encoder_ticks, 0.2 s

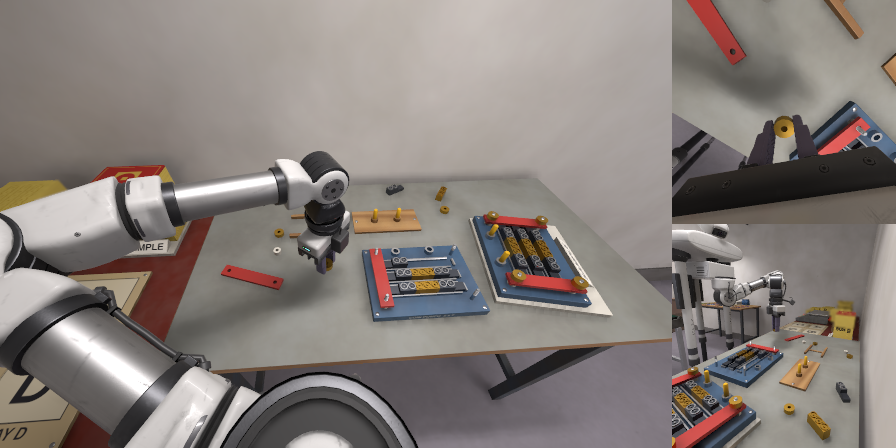R joints -63 109 83 133 72 82 -119, 580 -40 99, 1 1 -100, 75 -66 0, 25. Torso joints 609. Base. Camera 250 -12 552, 70 -11 -71, -15 -99 0
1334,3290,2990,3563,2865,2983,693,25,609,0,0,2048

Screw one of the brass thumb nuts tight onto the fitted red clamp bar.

1427,3285,2970,3604,2855,2983,490,16,608,0,0,2048
